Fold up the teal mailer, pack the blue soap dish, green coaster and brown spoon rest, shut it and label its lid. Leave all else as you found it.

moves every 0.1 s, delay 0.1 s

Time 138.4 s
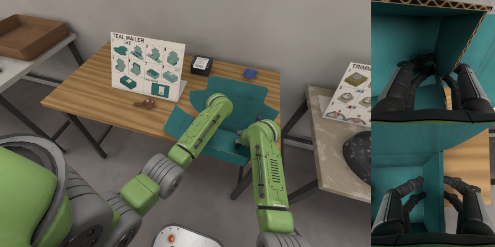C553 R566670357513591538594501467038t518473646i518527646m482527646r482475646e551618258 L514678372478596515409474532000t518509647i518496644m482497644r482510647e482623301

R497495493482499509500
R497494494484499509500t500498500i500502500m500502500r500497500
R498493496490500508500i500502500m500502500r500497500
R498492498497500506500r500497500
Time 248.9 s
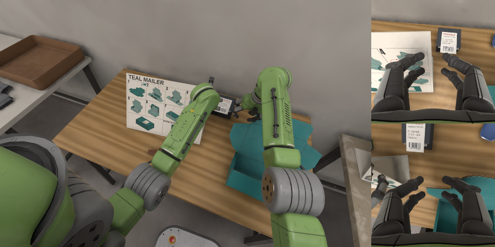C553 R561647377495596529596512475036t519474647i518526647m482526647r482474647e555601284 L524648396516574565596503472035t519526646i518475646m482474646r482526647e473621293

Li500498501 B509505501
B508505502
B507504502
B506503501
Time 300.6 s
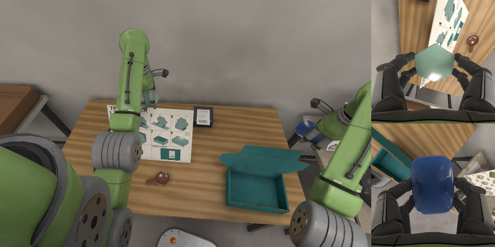C553 R607627336511597523576477561060t519460647i518536647m482528646r482474646e567605264 L460631387500599515513515402076t519549646i518457646m482457646r482549646e457598306

Rt500503500 B466434526
Rt500504500i500493499m500499500r500500499 B466434527
Rt500507499i500488498m500494499r500505499 B467435526
Rt500510499i500484497m500491498r500509498 B468436526
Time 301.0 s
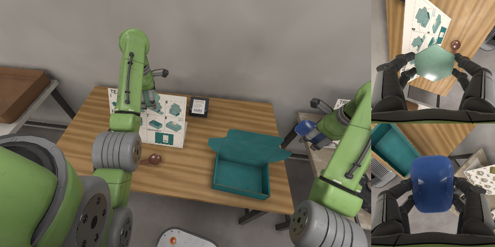C553 R607627337511597523576477561060t519460647i518536647m482528646r482473645e567605265 L460631387500599515513515402076t519549646i518457646m482457646r482549646e457598307

Rt500509499i500485497r500507499 B468439525
Rt500506500i500488498m500499500r500501500 B470443524
Rt500504500i500490498m500504501r500495501 B472446522
Rt500503500i500492499m500506502r500494502 B475450520
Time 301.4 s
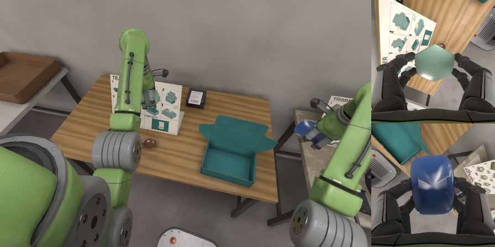C553 R607627337510597523576477561059t519460647i518535647m482525645r482477645e566605265 L460631387499599515513515402076t519549646i518457646m482457646r482549646e457598307

Rt500503500i500493499m500504501 B477456518
Rt500503500i500494499 B480461516
Rr500499500 B483467513
Rt500504500i500493499m500499500 B486474511
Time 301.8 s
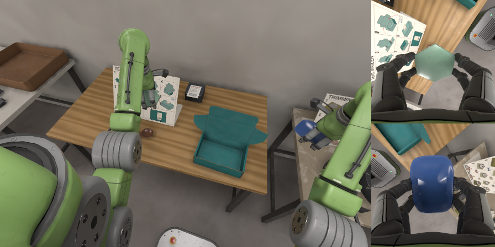C553 R607627337510597523576477561060t519460647i518536647m482529646r482473646e566605265 L460631388499599515513515402076t519549646i518457646m482457646r482549646e456598307

Rt500505500i500491499m500498499r500502499 B489481508
Rt500506500m500497499r500503499 B493487505
hold
Rt500505500m500499500r500501500
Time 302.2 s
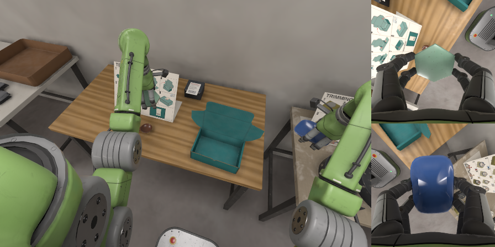C553 R607627337510597523576477561060t519460647i518536647m482527646r482474646e566605265 L460631388499599515513515402076t519549646i518457646m482457646r482549646e456598307

Rt500503499i500492498m500501500r500499500
Ri500493499m500502501r500498501
Ri500494499m500503500r500497500
Rt500504500i500493499m500501500r500499500
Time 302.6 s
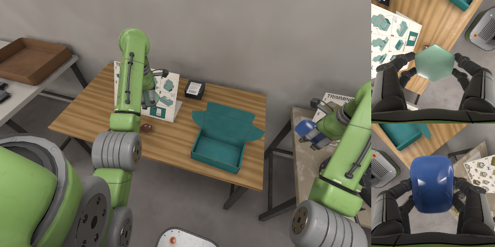C553 R607627336511597523576477561060t519460646i518536647m482529646r482473646e567605263 L460631387500599515513515402076t519549646i518457646m482457646r482549646e457598305

Ri500492499m500499499r500501499
Rt500507500i500489498m500495499r500504499
Rt500508500i500488498m500494499r500506499
hold
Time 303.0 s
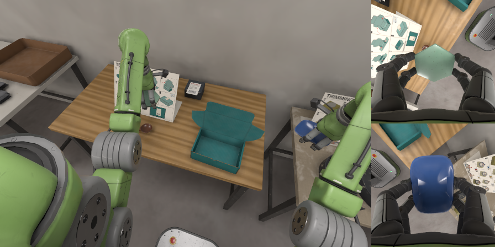C553 R607627336511597523576477561059t519461646i518536647m482526645r482475645e567605264 L460631387500599515513515402076t519549646i518457646m482457646r482549646e457598306

Rt500505500i500489498m500499500r500501500
R499501498t500504500i500491499m500502501r500497501 L499500498
R500506498t500503500i500492499m500504501r500495501e501507501 L500505498e500507501
R500514498t500502500i500493499e501515502 L500514498e500515502
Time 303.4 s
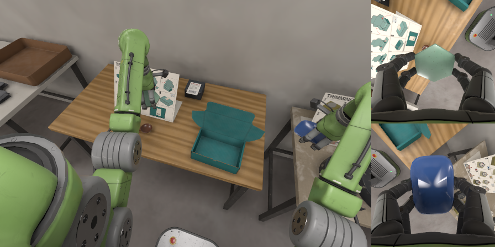C553 R607627336511597523576477561060t519460647i518536647m482527646r482475646e567605264 L460631387500599515513515402076t519549646i518457646m482457646r482549646e457599306

R500522498i500494499e501522501 L500522498e500522501
R500526499e500525500 L500526499e500525501
R500526499t500506499i500490498m500497499r500503499e500525501 L500526499e500525501
R500523499t500508499i500488498m500495499r500505499e500524501 L500523499e500524501
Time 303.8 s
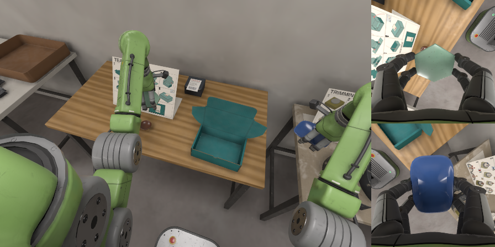C553 R607628336511597523576477561060t519460647i518536647m482529646r482473646e567606264 L460633387500599515513515402076t519549646i518457646m482457646r482549646e457599306

R499522498t500508499i500487498m500494499r500506499e501523501 L499521499e500522501
R499520498t500505500i500489499m500498500r500503500e501521501 L499519498e500521502
R500514498t500504500i500491499m500501500r500499500e501517502 L500513498e500517502
Rt500503500i500492499m500503501r500496501e502509503 Le500509502
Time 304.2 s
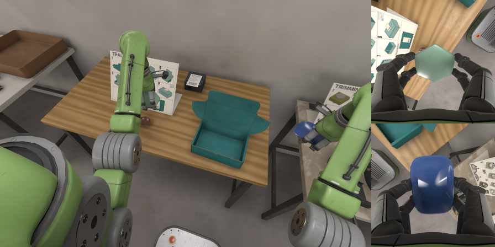C553 R607628336511597523576477561059t519461647i518536647m482526646r482476645e567606264 L460632387500599515513515402076t519549646i518457646m482457646r482549646e457599306

R500500499t500502500i500493499m500504501r500495501
Ri500494499m500502500
Rt500502500m500502500
Rt500504500i500493499m500499500r500501500
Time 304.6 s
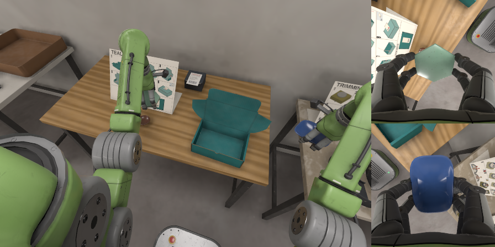C553 R607627336511597523576477561060t519460647i518536647m482529646r482472646e567605264 L460631387500599515513515402076t519549646i518457646m482457646r482549646e457599306

R496502500500499500500t500507499i500489498m500495499r500505499
R481512507497494501500t500509499i500487497m500493498r500507498
R465523515494488501500t500507500i500488498m500495499r500505499
R456529520492484501500t500505500i500490498m500501500r500501500e489509514
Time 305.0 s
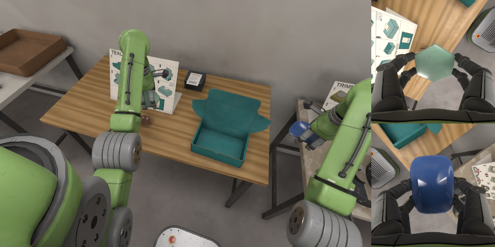C553 R600633340508598519571481568058t519461646i518535647m482525645r482477645e565607266 L460631387499599515513515402076t519549646i518457646m482457646r482549646e457599306

R455529521492484501500t500503500i500492499m500504501r500496501e489510516
R455529520493484502500t500503500i500493499r500495501
R455529519493484502500t500502500i500494499
R456530519493484502500
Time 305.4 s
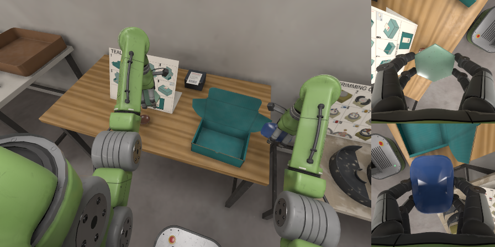C553 R581644348503600509553491584060t519460647i518536647m482529646r482473646e560609272 L460630387500599515513515402076t519549646i518457646m482457646r482549646e457598306

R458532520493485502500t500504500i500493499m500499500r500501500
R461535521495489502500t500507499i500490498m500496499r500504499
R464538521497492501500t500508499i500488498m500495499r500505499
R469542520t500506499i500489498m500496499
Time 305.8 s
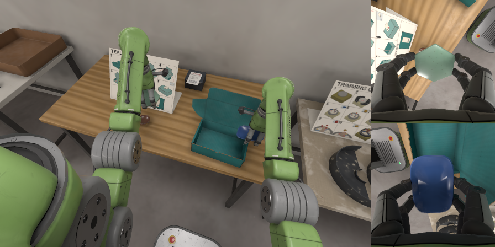C553 R564659357500600499538500593058t519461646i518535647m482527646r482475646e555611282 L460630387500599515513515402076t519549646i518457646m482457646r482549646e457598306

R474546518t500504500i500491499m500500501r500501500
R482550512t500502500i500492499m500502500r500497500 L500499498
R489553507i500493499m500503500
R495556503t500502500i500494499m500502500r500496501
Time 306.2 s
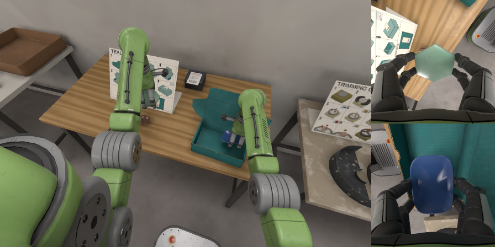C553 R555681363500600499537501593059t519460646i518536647m482528646r482474645e552617286 L460630387500599515513515402076t519549646i518457646m482457646r482549646e457598306

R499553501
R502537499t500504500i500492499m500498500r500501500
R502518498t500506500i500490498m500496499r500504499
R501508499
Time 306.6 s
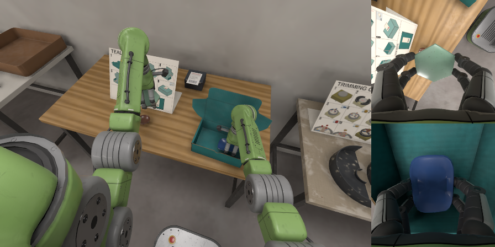C553 R554697363500600499537501593059t519461646i518535647m482528646r482473646e551622287 L460630387500599515513515402076t519549646i518457646m482457646r482549646e457598306

R501506498t500504500i500491499m500498500r500502500
R501503498t500503500i500492499m500501500r500499500
R501501499t500502500i500493499m500502501r500497501
Ri500494499m500503500
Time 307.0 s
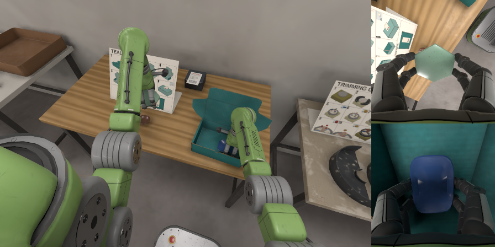C553 R555699364500600500537499593059t519460647i518535647m482528646r482474646e552622287 L460630387500599515513515402076t519549646i518457646m482457646r482549646e457598306

Rt500502500i500495499m500502500
Ri500497500m500501500r500499500
Rt500501500i500499500m500499500
Rt500499500i500501500m500499500
Rt500499500m500501500r500499500
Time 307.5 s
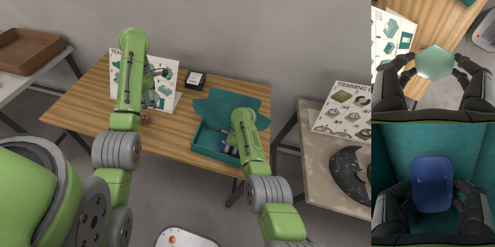C553 R555699364500600501537499593061t519459647i518535646m482529646r482473646e552622287 L460630387500599515513515402076t519549646i518457646m482457646r482549646e457598306

Rt500498500i500502500m500502500r500497500
Rt500498500i500503500m500503500r500496500
Rt500495500i500508500m500508500r500491500
Rt500488499i500515500m500517500r500477500
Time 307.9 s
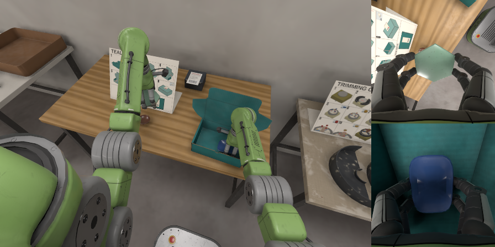C553 R555699364500600501537499593066t519455647i518537646m482533646r482470646e552622287 L460630387500599515513515402076t519549646i518457646m482457646r482549646e457598306

Rt500484500i500522500m500521501r500469500
Rt500491500i500521499r500470498
Rt500499500i500507500r500477497
Rt500504500i500498500r500493499
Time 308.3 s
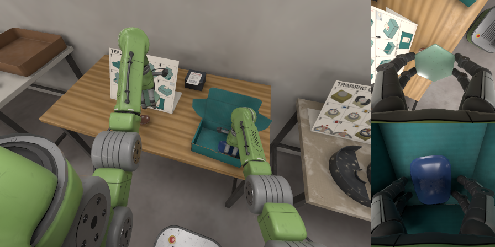C553 R555699364500600500537499593100t519443647i518559646m482550647r482438645e552622287 L460630387500599515513515402076t519549646i518457646m482457646r482549646e457598306

R500496499t500504500m500505499r500505501
R500473498i500496500r500508501e501497499
R501448499m500502499r500508501e501492498
R503434497m500499500r500505501
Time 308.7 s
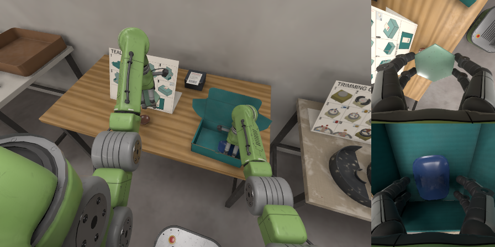C553 R555689363500600501537499593091t519447646i518554646m482555646r482444646e551622285 L460631387500599515513515402076t519549646i518457646m482457646r482549646e457598306

R508437494 L504501497500501500500
R526451485 L526516493498505500500
R544468476 L550531490496510499500e517516498
R555483470 L564539488495513500500e521520498
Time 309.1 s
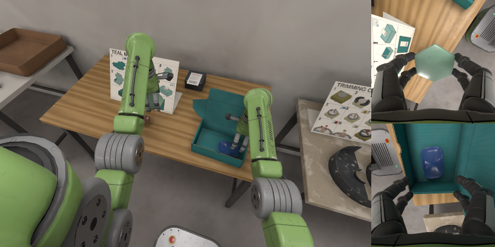C553 R565669358500600501537499593091t519447647i518553646m482553646r482446647e556618281 L471638385501599512506512401076t519549646i518457646m482457646r482549646e461602305

R559491468e512500492 L565539487496514500500e522519501
R560494467e521503484 L564540487496514500500e513510500
R559494466499500500500e521503485 L562540487496514500500
R558493466 L562539487497514501500
